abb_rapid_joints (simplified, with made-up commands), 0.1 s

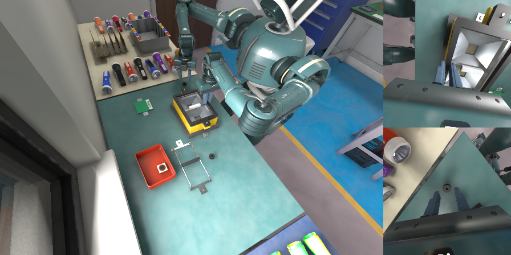R joints 100 63 -105 135 -91 83 -163, 321 -224 50, 0 -1 -100, -81 58 0, 35. L joints 97 17 -92 118 96 -88 11, 313 5 86, 0 1 -100, 100 0 0, 11. Torso joints 247. Base. Camera 677 506 690, -30 -52 -80, -90 44 5
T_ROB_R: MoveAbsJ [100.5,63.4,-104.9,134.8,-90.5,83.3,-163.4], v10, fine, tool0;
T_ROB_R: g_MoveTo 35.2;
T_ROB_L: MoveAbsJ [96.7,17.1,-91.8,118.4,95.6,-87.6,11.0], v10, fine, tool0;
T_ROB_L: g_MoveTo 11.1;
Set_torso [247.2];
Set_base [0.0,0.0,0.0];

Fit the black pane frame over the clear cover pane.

T_ROB_L: MoveAbsJ [96.2,16.8,-92.3,118.2,94.9,-87.2,11.0], v50, fine, tool0;
T_ROB_L: g_MoveTo 28.1;
Set_base [0.0,0.2,0.0];
